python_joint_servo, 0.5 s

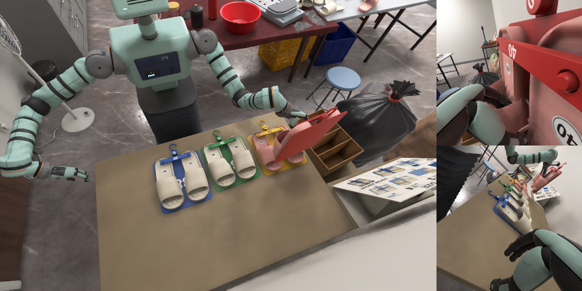R joints 30 76 -12 81 144 -102 -41, 466 -433 927, 1 1 -100, 25 97 2, 40, tips 12 13 104, 17 66 105, 3 66 106. L joints 52 26 16 93 24 -131 133, 605 463 1037, 59 9 -80, 14 -99 0, 42, tips 12 -14 104, 19 -67 105, 3 -70 105. Torso joints 221. Base. Camera 931 7 1715, -48 16 -86, 32 95 0
right.servo_j([0.528, 1.327, -0.201, 1.419, 2.514, -1.777, -0.712])
right.gripper.move(0.040)
right.move_thumb(0.012, 0.013, 0.104)
right.move_index(0.017, 0.066, 0.105)
right.move_middle(0.003, 0.066, 0.106)
left.servo_j([0.916, 0.461, 0.283, 1.627, 0.411, -2.287, 2.313])
left.gripper.move(0.042)
left.move_thumb(0.012, -0.014, 0.104)
left.move_index(0.019, -0.067, 0.105)
left.move_middle(0.003, -0.070, 0.105)
torso.move(0.221)
base.move(0.000, 0.000, 0.000)

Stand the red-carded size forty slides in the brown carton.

right.servo_j([0.527, 1.327, -0.200, 1.418, 2.514, -1.777, -0.713])
right.move_index(0.018, 0.065, 0.105)
right.move_middle(0.003, 0.066, 0.105)
left.servo_j([0.916, 0.460, 0.283, 1.630, 0.410, -2.289, 2.313])
left.gripper.move(0.027)
left.move_thumb(0.018, -0.055, 0.087)
left.move_index(0.017, -0.038, 0.097)
left.move_middle(0.003, -0.054, 0.101)
base.move(0.002, 0.018, 0.000)
